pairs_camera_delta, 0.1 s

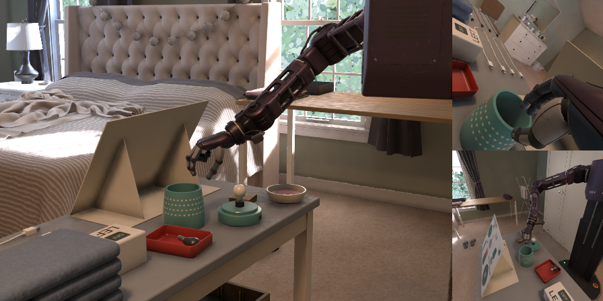R -60 56 1505, -31 94 15, -93 -27 -24, 26, tips 12 20 105, 20 58 105, 5 59 105, -8 34 56, -17 33 50. Base. Camera 516, -1 -98 -22

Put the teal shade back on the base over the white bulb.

position x=-2 y=+0 z=+0 rotation rx=+0.1 ry=-2.2 rz=-0.2 grip=-1 thumb thumb_x=+0 thumb_y=+0 thumb_z=+0 index index_x=+0 index_y=+0 index_z=+0 middle middle_x=+0 middle_y=+0 middle_z=+0 ring ring_x=+0 ring_y=+0 ring_z=+0 little little_x=+0 little_y=+0 little_z=-1 | base forward=+0 left=+0 turn_left=+0.0
